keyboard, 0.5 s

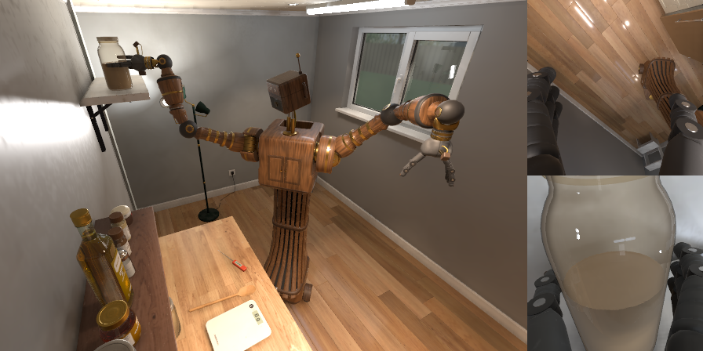R -730 137 1365, -99 0 -10, -10 0 99, 126, tips 0 -75 145, 23 74 147, 0 74 147, -23 74 147. L 588 461 801, 0 100 0, -94 0 33, 126, tips 0 76 145, 23 -74 147, 0 -74 147, -23 -74 147. Camera 1034, 0 50 87, 100 1 0

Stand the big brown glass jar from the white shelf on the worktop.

R> a9 f1 s1 index 0 -4 0 middle 0 -4 0 ring 0 -4 0
